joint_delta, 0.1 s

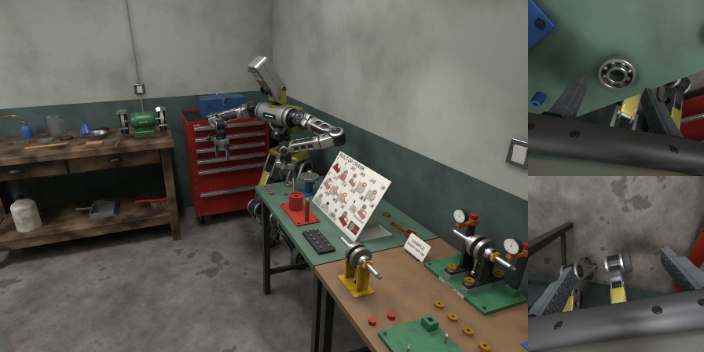R joints 66 50 -72 122 -103 97 -111, 362 -178 99, 0 0 -100, 0 -100 0, 110. L joints 40 84 -63 135 -96 82 72, 224 284 46, -24 -10 -97, 37 -93 0, 70. Torso joints 377. Base. Camera 1558 1619 850, -60 -70 -39, -75 66 -2

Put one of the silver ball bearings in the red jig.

L486494489491479485497500 B500500500
